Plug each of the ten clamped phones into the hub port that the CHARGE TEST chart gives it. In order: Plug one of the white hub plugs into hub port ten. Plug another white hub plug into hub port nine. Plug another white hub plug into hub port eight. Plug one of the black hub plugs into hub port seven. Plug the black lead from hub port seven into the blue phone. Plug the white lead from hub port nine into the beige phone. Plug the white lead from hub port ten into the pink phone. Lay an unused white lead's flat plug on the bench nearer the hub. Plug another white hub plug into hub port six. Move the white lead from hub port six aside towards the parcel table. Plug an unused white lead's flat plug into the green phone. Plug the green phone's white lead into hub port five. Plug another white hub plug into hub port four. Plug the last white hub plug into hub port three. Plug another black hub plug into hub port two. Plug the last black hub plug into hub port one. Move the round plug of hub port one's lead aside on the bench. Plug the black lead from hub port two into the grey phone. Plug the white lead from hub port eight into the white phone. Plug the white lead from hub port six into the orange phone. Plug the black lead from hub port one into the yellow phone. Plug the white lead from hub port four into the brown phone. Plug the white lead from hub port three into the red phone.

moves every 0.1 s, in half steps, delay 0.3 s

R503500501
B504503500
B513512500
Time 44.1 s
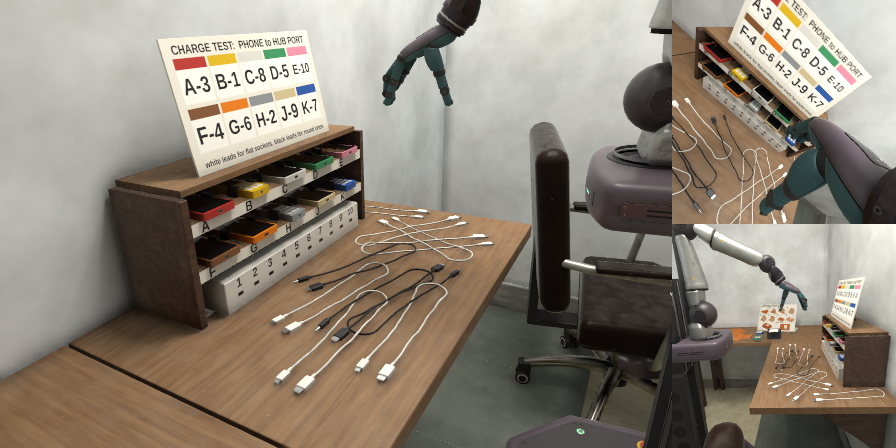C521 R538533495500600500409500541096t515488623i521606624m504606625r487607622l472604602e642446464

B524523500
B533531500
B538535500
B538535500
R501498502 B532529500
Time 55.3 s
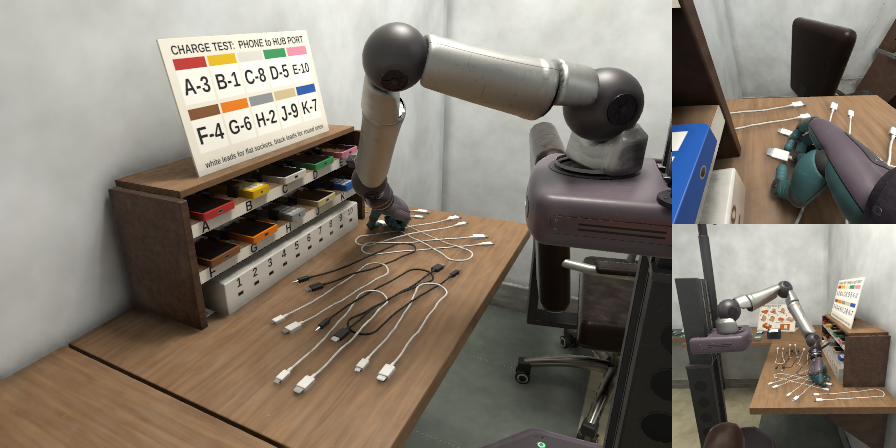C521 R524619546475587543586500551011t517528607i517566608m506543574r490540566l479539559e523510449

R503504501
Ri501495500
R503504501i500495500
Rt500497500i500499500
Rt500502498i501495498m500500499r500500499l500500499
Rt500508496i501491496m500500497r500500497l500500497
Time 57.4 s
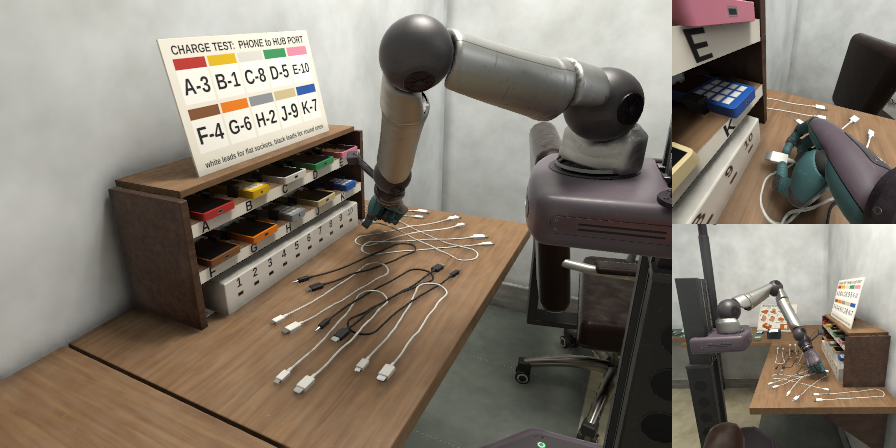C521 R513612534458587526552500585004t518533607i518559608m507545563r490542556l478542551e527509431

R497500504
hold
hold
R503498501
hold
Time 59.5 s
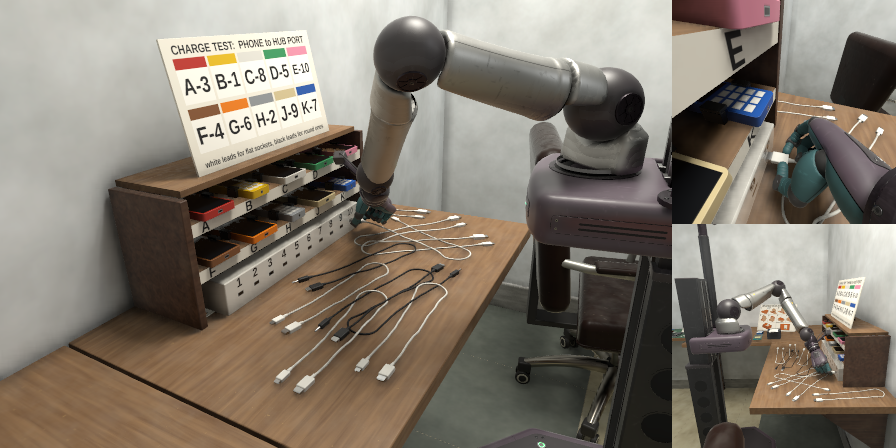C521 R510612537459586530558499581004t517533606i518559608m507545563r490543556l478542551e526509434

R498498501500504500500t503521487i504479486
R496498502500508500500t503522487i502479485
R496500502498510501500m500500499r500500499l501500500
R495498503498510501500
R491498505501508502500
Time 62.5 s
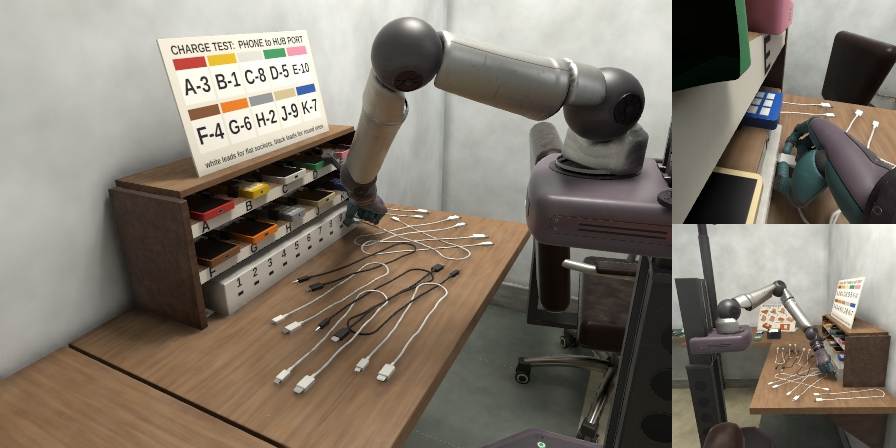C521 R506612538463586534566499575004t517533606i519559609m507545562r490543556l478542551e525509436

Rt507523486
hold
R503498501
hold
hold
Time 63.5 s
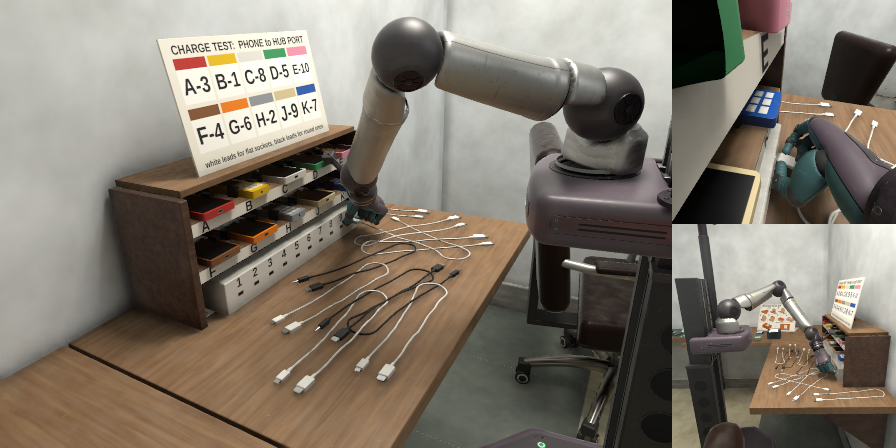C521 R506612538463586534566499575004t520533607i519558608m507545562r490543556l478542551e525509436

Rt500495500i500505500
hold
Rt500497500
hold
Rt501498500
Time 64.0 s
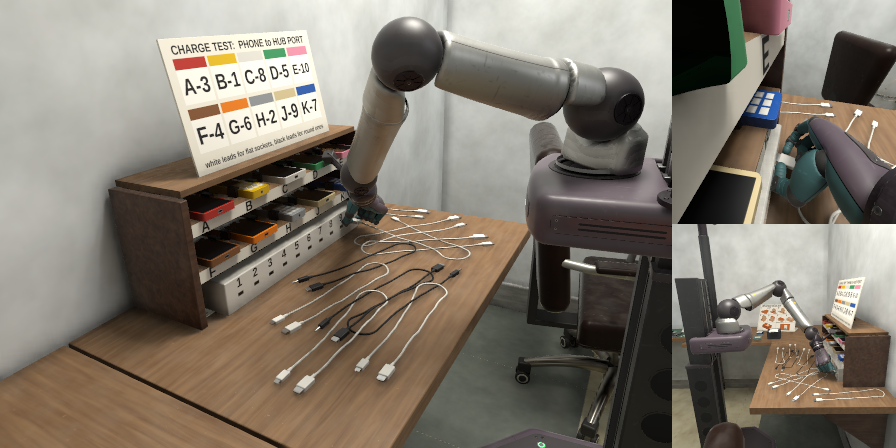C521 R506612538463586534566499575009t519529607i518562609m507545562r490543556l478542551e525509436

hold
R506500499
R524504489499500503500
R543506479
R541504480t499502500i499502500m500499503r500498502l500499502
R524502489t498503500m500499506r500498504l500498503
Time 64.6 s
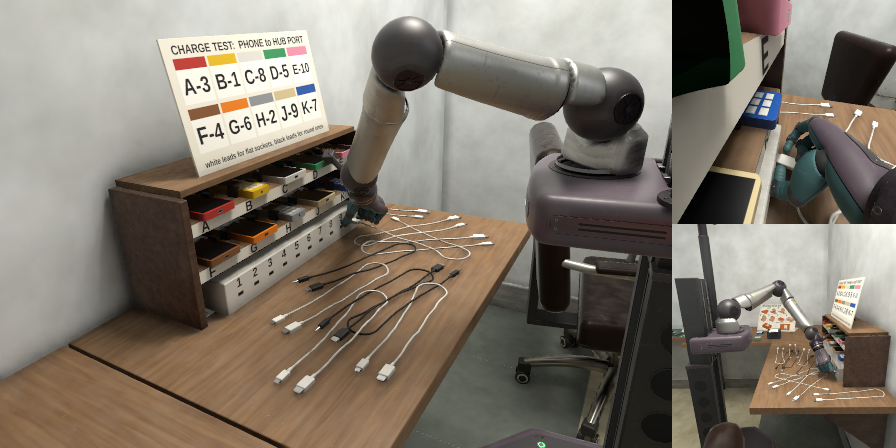C521 R506612538463586534566499575013t520526607i519563609m507545562r490543556l478542551e525509436

hold
Rr500500503l501499502
Rt500502499
hold
Rl500500501
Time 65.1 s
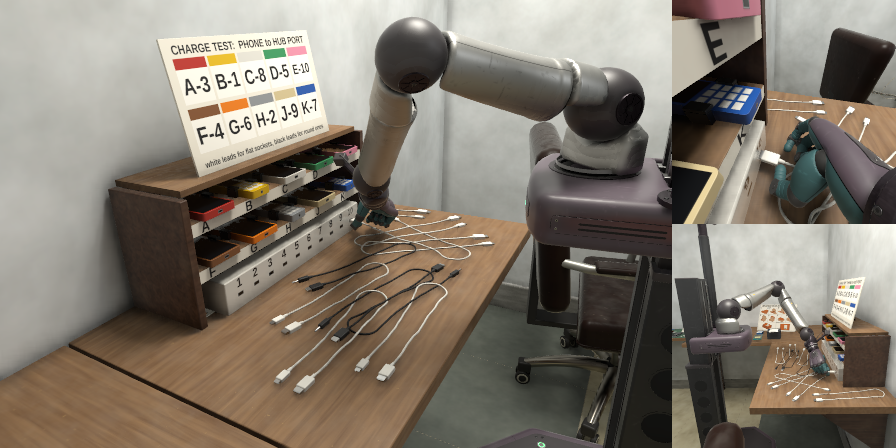C521 R512613535462586534566500575012t518528607i518565609m507544568r490541560l478540554e526509433

Rt500502500
R503500501
hold
hold
hold
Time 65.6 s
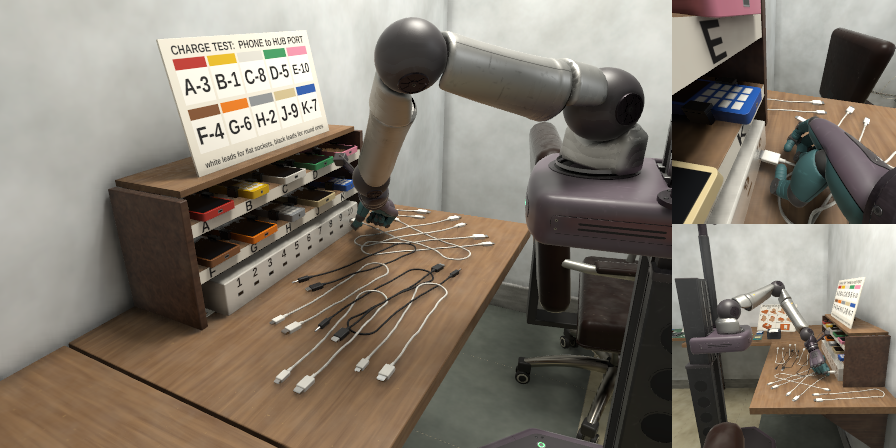C521 R512613535462586534566500575010t518529607i518565609m507544568r490541561l478540555e526509433

R499500498
R498500496
hold
R501500497t500499500m500500502r500500502l500500501
Ri500499499m500500504l500500502
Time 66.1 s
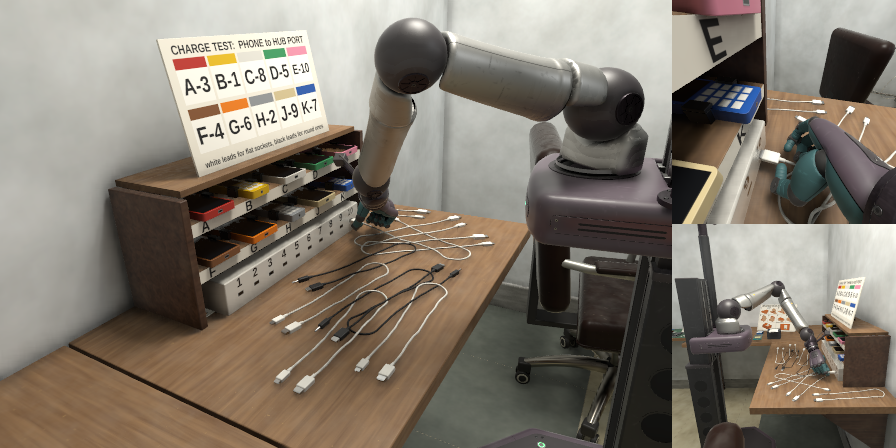C521 R511613535462586534566500575009t518530607i518565609m507544568r490541561l478540555e526509432

Rt499504500i500494499m500500506r500499505l501499504
R503500501
Ri501495500
Rt500502500i501495500l500500501
Rt500497500i501495500
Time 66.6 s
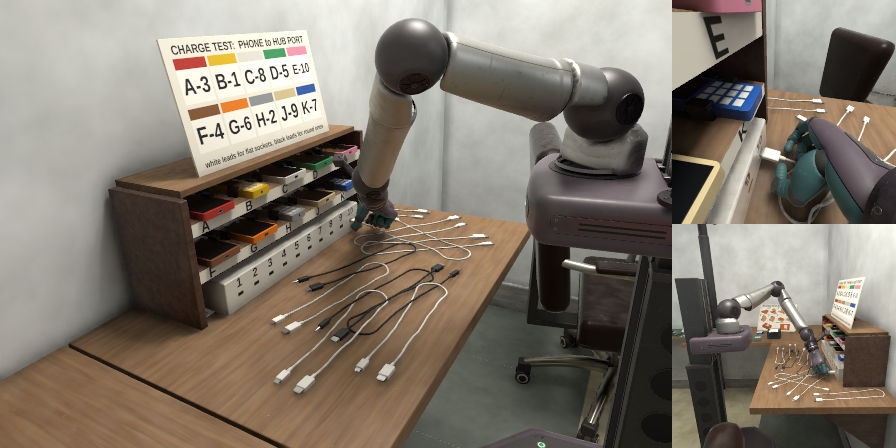C521 R511613534462586534566500575005t518532607i518561608m507543574r490540565l479539559e526509432

Ri500495500
Ri500495500
Rt500500499i500499500
Rt501507497i501495497m500500498r500500499l500500499
Rt500505500i501495499m499500500r499500500l500500499
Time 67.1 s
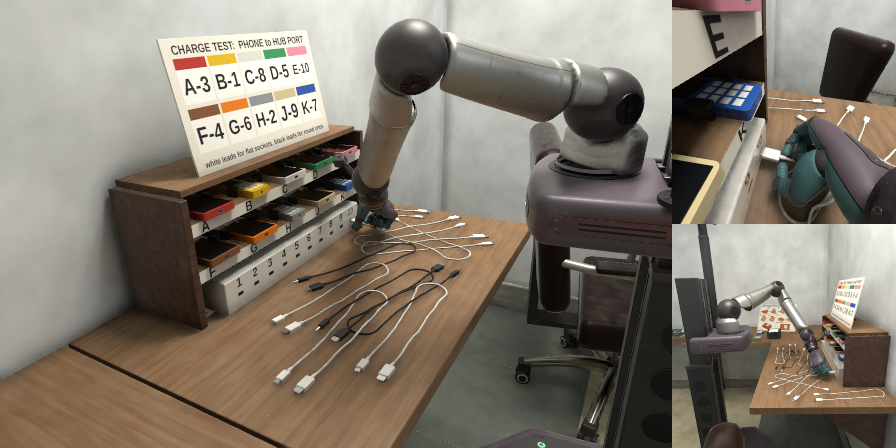C521 R511613534462586534566500575003t517531607i519554608m507544575r490540566l479539560e526509432

Rt500504501l501500500
Rt500503501m500500501
Rt500504500i500497499
Rt500504500
Rt500505500
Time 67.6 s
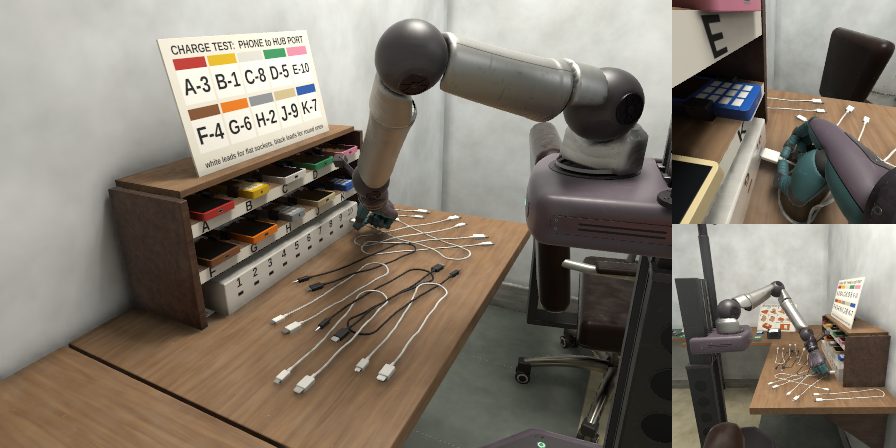C521 R511613534462586534566500575000t518536607i520551608m506543574r490540566l479539560e526509432

Rt500503499
Rt501510494i502490493m500500498r500500498l500500498
Rt502511493i503489492m500500497r501500497l500500497
R502498504m500500497
R501492506t501513493i502488492m500500497r500500497l501500497
R499490510t501515491i503486490m500500497r500500497
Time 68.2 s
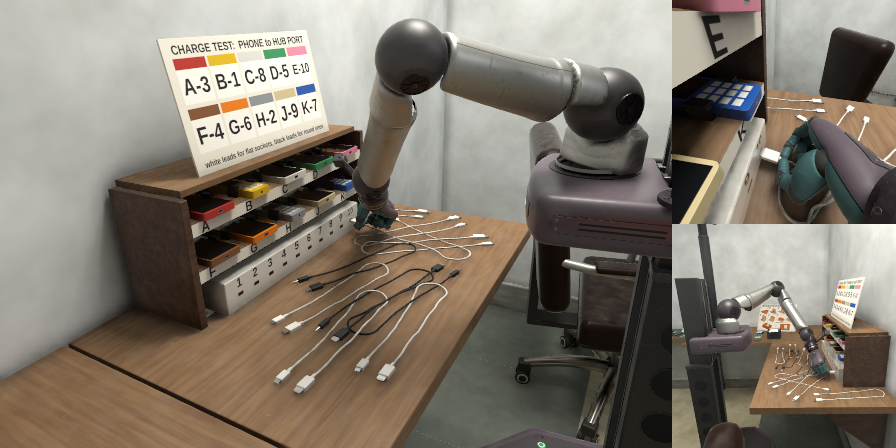C521 R511613534462586534566500575000t518539606i520550607m507544573r490540564l479539558e526509432

R492492511t502517489i504485488m500500497l501501498
R486496512t502518488i504483487m500500497r500500497l500500498
R480500513t503520486i505482485m500500497l500500498
R480502513t503520486i504481485m500500497r500501497l500500498
R483506511m500500497l500501498
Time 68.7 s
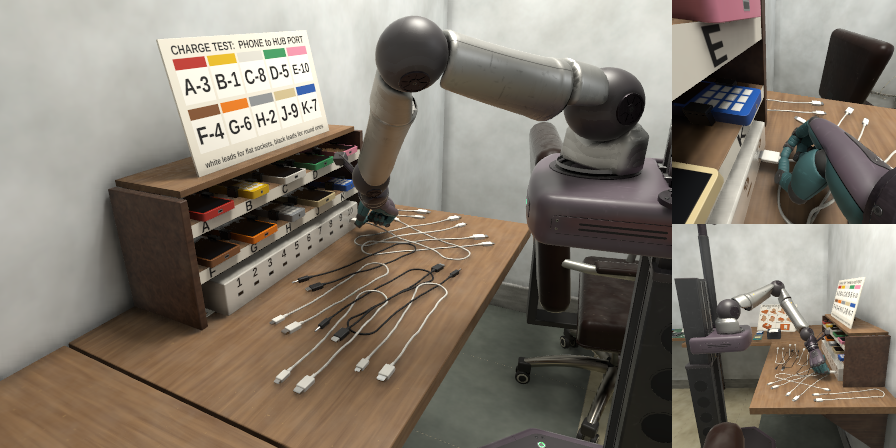C521 R512612535463586534567499575000t518540605i520549606m507544568r490540560l479540555e526509433

Rm500500497r500501498
R486504508m500501498r499501498l500501499
Rl500501499
Rm500501499r499501499
Rr500502499l500501499
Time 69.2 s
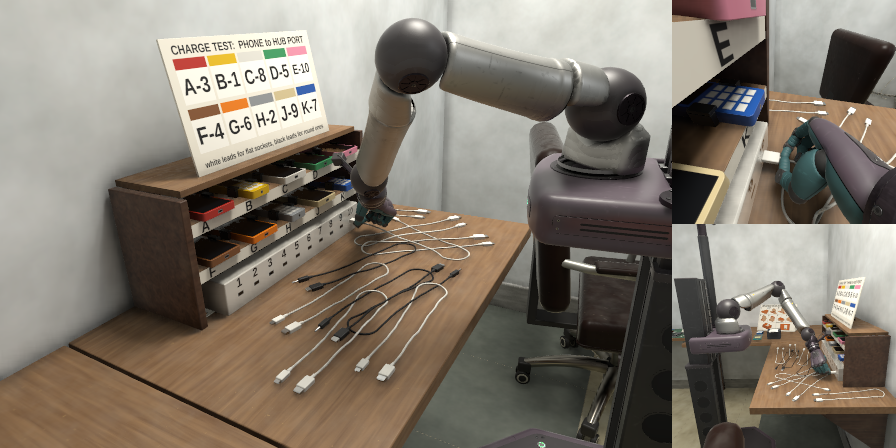C521 R511613536463586534567499575000t518540605i520549606m507544564r490541557l479540552e526509434

hold
hold
hold
hold
hold
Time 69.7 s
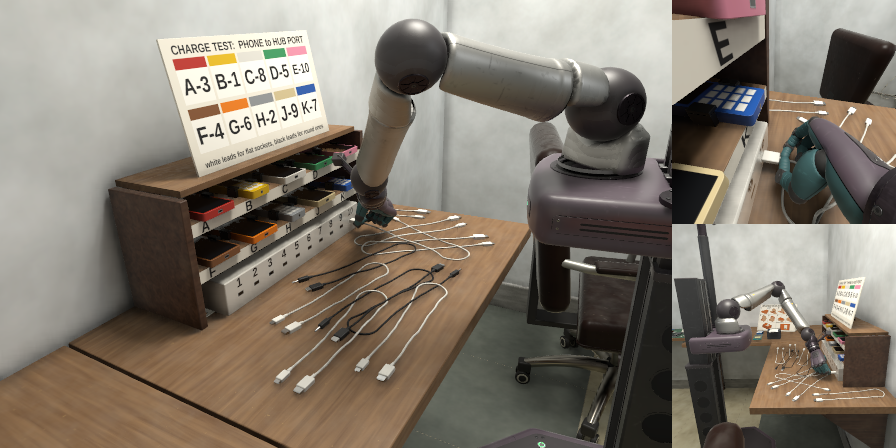C521 R511613536462586534567499575000t518540605i520549606m507545563r490543556l478542551e526510434

hold
hold
R499500503500500500500
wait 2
R499502503i504481485
hold
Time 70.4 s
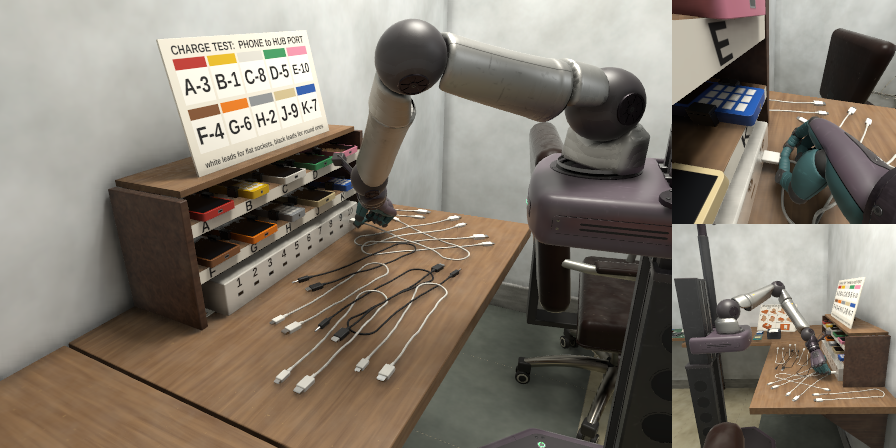C521 R511613536462586535566499575000t518540605i520549606m507545563r490543556l478542551e526510433

R503500501
hold
hold
hold
R503498501
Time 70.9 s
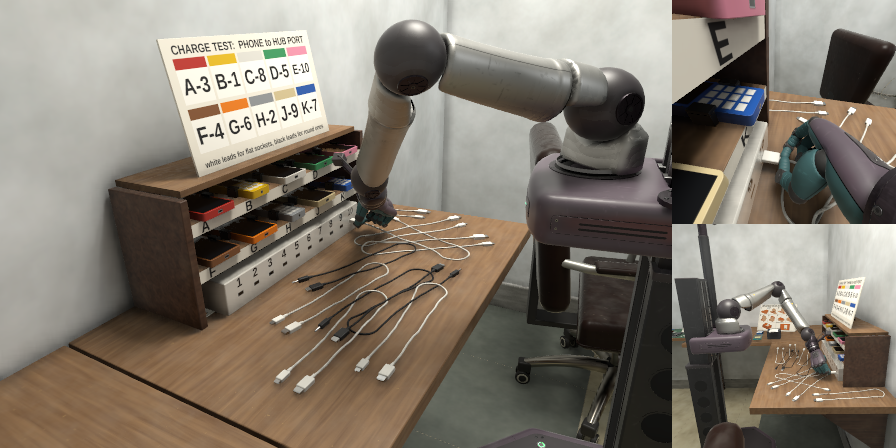C521 R511613536462586535567499575000t518540606i520549607m507545563r490543556l478542551e526510433

hold
hold
R503500501
Rt503520486i504482485
Rt502514491i502489491m500499503r500499502l500499501
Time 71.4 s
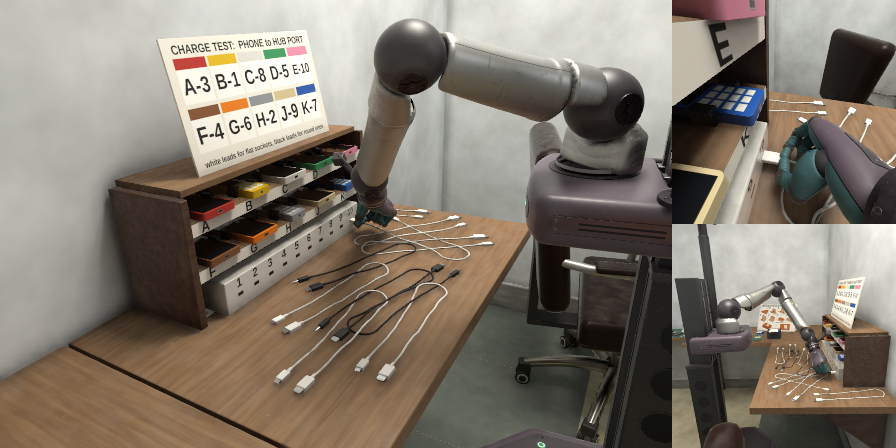C521 R511613536462586534567499575000t518540606i520549607m507545563r490543556l478542551e526509433

Rt501502498i500502498m500498507r500498506l501497504
Rt500494501i498511501m499500508r500496507l500499506
Rt500492502i498512502m499501507r500498507l501499507
Rt500491502i498512502m500500505
Rt499493501i499504500r500501503l501499503
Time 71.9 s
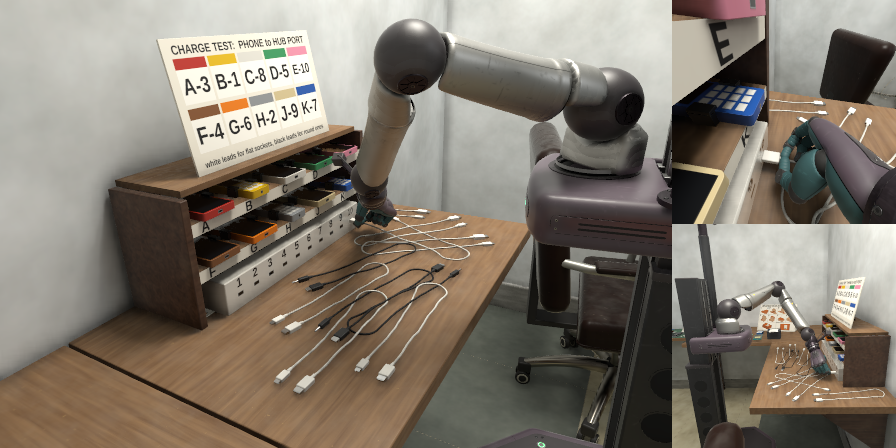C521 R511613536462586534567499575000t518540605i520552606m507543569r490541561l478539554e526509433

Rt500495501r500500502
R503498501i500498500m500500501
R504492498t501498500
R510482492t501494500i500504500
R530460479t500496500
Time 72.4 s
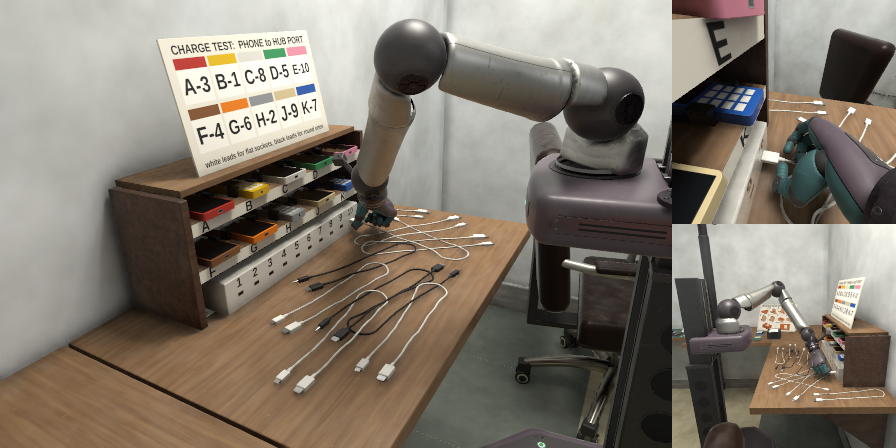C521 R511613536463586534567499575006t517531607i518561607m507543574r490540566l479539559e526509433

R551436463t500499500
R566410446
R570390432
R570382423
R569382417
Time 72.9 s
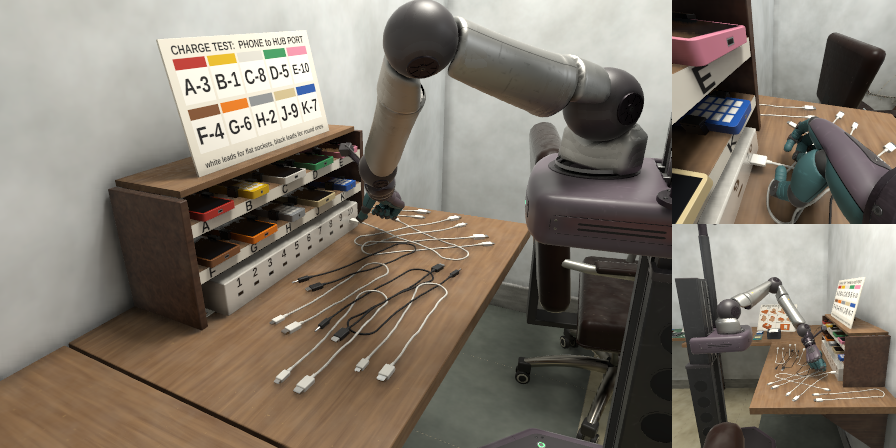C521 R518603530462586534566499575012t518528607i518565608m506544574r490540566l479539559e532500426

R570394412e640400426
R571408409501502502500e649414430
R564428417e639434442
R552448433e617456456
R531472460500500500500e572478474
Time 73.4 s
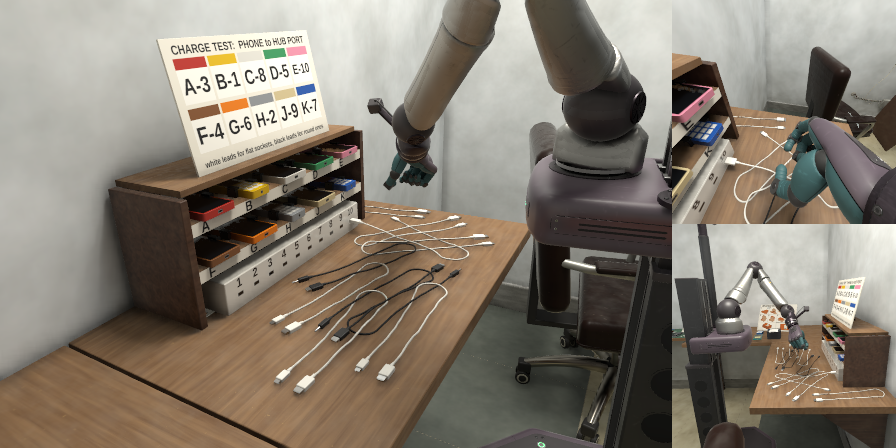C521 R533578511462586534567500575011t518528607i518565608m506544574r490540566l479539559e559476410

R515488482e534492488
Re509498495
hold
hold
hold
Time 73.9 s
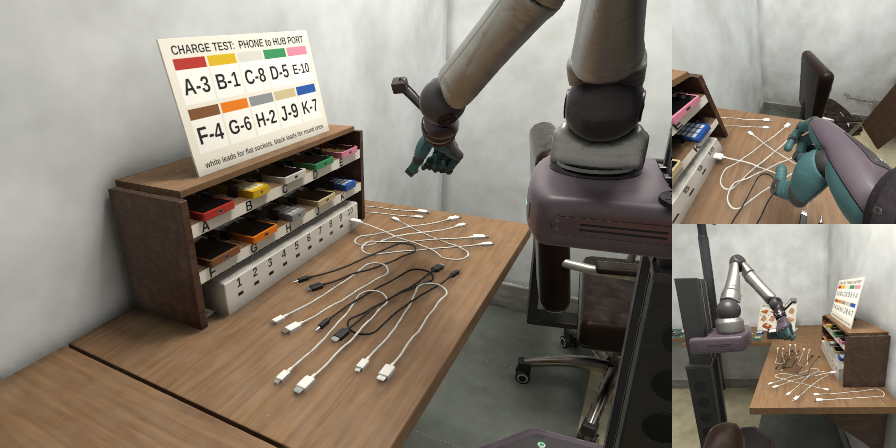C521 R540572502462586535567500574011t518528607i518565608m506544574r490540566l479539559e575470404

hold
R499498503
hold
hold
hold
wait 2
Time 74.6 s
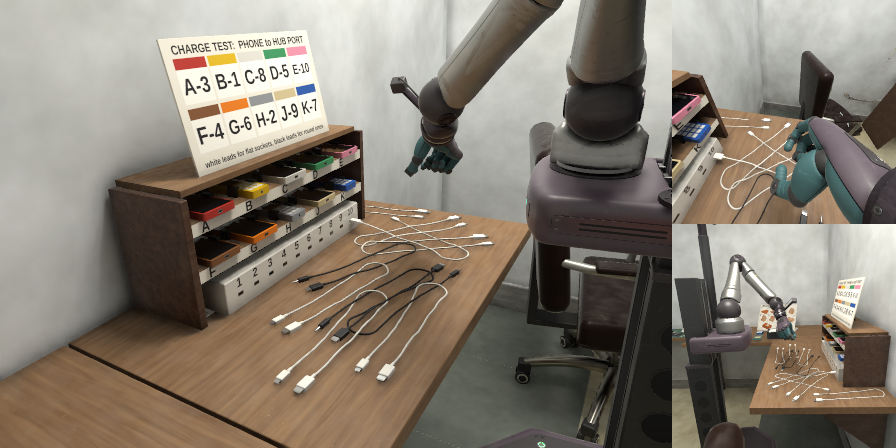C521 R539571502462586535567500574011t518528607i518565608m506544574r490540566l479539559e574470404

R501502502498502501500
R504506503497504504500
R506510506495506507500
R507514508492510511500
R506518511491512512500
R507522512490514515500
R508524514487518518500
R509526516486522524500
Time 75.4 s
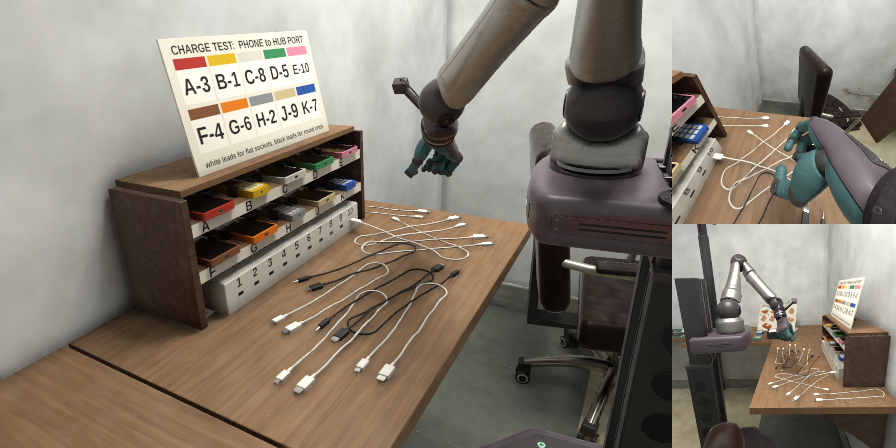C521 R540573503459585534570505571011t518528607i518565608m506544574r490540566l479539559e572470407

R510526518486526528500
R511526521487528530500
R511524524486532533500
R513522527487536534500
R513520532487540539500
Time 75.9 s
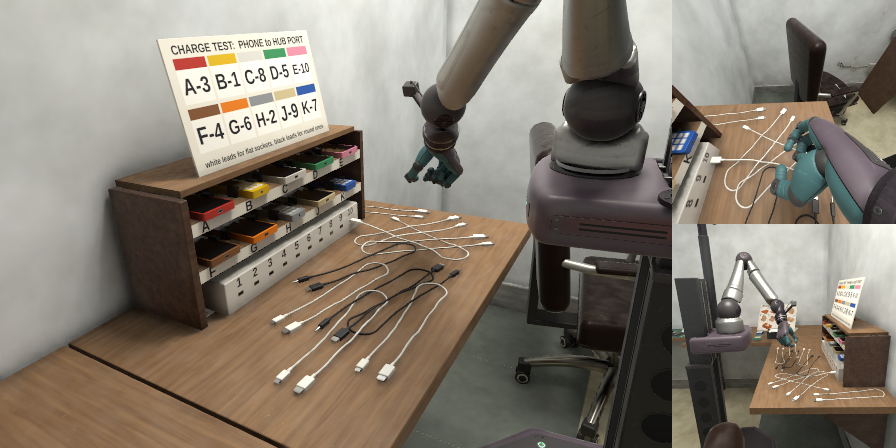C521 R541579506451581533578524558011t518528607i518565608m506544574r490540566l479539559e565467416

R516516537491542542500
R519510542493546545500
R523506547494548544500
R526502547495550546500
R525502541496546543500
